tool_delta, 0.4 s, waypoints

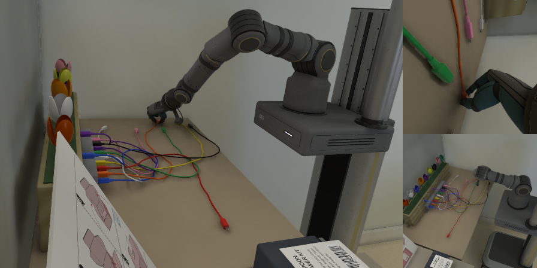R -123 402 1258, 7 74 67, -99 0 10, 1, tips 13 28 104, 13 47 105, 5 37 61. Base. Camera 413, 3 33 94, 100 -10 0

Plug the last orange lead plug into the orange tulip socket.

R490500470495500494499t501508497i501494498m501500496
